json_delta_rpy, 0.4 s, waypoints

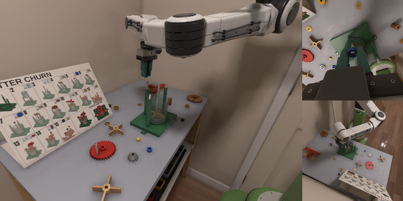R 766 102 236, 1 0 -100, -24 -97 0, 21. Base. Camera 359 724 472, 45 -76 -46, -84 -53 6

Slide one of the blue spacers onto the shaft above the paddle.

{"arm": {"position": {"x": -77.9, "y": 24.2, "z": 8.4}, "rotation": {"roll": -0.1, "pitch": 0.4, "yaw": 0.0}, "grip": 0.00}, "base": {"forward": 0.0, "left": -0.1, "turn_left": 0.0}}
